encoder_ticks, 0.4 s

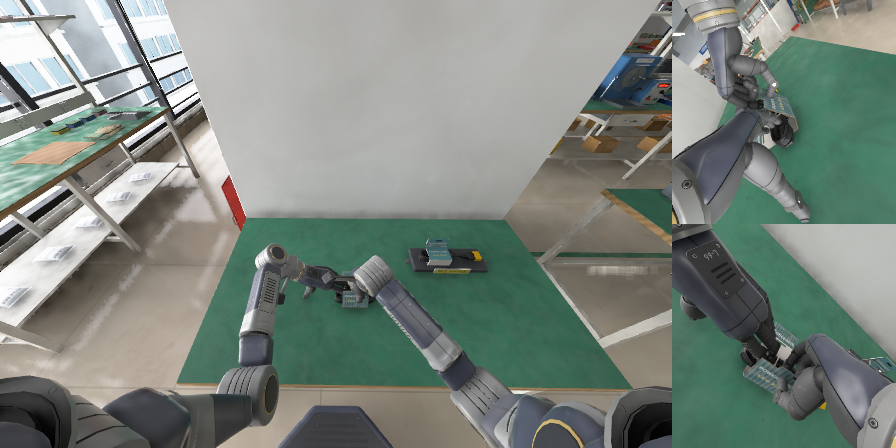R joints 25 24 -63 95 5 -85 39, 454 -64 65, -19 -1 -98, 98 1 -19, 0, tips 18 33 107, 20 47 107, 7 45 63, -10 42 56, -22 41 51. L joints -20 25 25 67 37 -92 -93, 469 36 27, 1 -18 -98, 0 98 -18, 96, tips 14 27 116, 19 -113 119, 3 -116 121, -14 -113 123, -28 -104 103. Torso joints 630. Base. Camera 113 1 715, 71 1 -71, 1 -100 0
2331,2316,1334,3132,2099,1075,2493,0,18,33,107,20,47,107,7,45,63,-10,42,56,-22,41,51,1825,2333,2330,2810,2471,1004,993,96,14,27,116,19,-113,119,3,-116,121,-14,-113,123,-28,-104,103,630,0,0,2048

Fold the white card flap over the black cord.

2332,2316,1334,3132,2098,1078,2492,7,17,26,107,18,56,108,7,45,63,-11,42,57,-21,41,52,1822,2334,2325,2804,2455,1008,1001,96,13,28,116,19,-113,119,3,-113,122,-14,-108,125,-29,-105,102,630,0,0,2048
